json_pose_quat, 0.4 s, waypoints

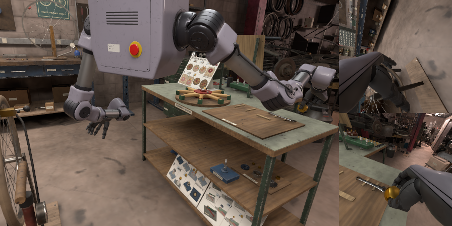R 617 -574 934, 20 34 -92, 89 -46 2, 31, tips 14 23 124, 22 69 125, 5 70 126, -12 42 58, -28 39 53. L 187 444 667, -53 1 -85, -22 -97 12, 96, tips 15 12 123, 26 -105 124, 5 -106 125, -16 -106 122, -40 -102 103. Base. Camera -628 -471 1232, 83 45 -33, 49 -87 4
{"right": {"position": [0.617, -0.574, 0.934], "rotation": [0.095, -0.836, -0.510, -0.176], "gripper": 0.031, "thumb": [0.014, 0.023, 0.124], "index": [0.022, 0.069, 0.125], "middle": [0.005, 0.070, 0.126], "ring": [-0.012, 0.042, 0.058], "little": [-0.028, 0.039, 0.053]}, "left": {"position": [0.187, 0.444, 0.667], "rotation": [0.030, 0.954, -0.124, -0.271], "gripper": 0.096, "thumb": [0.015, 0.012, 0.123], "index": [0.026, -0.105, 0.124], "middle": [0.005, -0.106, 0.125], "ring": [-0.016, -0.106, 0.122], "little": [-0.040, -0.102, 0.103]}, "base": [0.000, 0.000, 0.000]}

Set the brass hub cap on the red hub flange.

{"right": {"position": [0.619, -0.572, 0.934], "rotation": [0.095, -0.836, -0.510, -0.177], "gripper": 0.016, "thumb": [0.018, 0.056, 0.112], "index": [0.021, 0.053, 0.120], "middle": [0.005, 0.052, 0.119], "little": [-0.028, 0.040, 0.052]}, "left": {"position": [0.188, 0.445, 0.667], "rotation": [0.031, 0.955, -0.125, -0.268]}, "base": [0.035, 0.042, 0.055]}
